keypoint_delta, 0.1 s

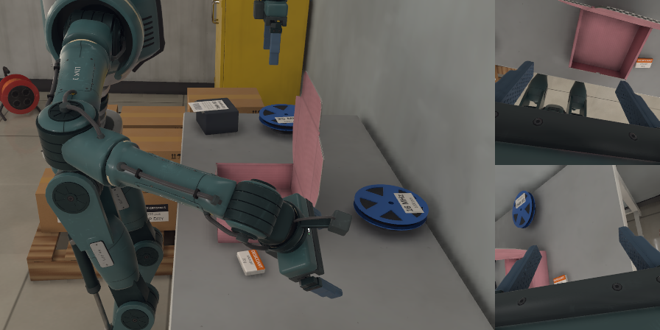R 149 514 661, 59 68 44, 11 48 -87, 104. L 74 366 1231, 0 100 0, 8 0 -100, 110. Base. Camera 743, 3 48 88, 100 -5 0

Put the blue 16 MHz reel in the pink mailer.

R515529515514460505495500531 L500500500 B500500500
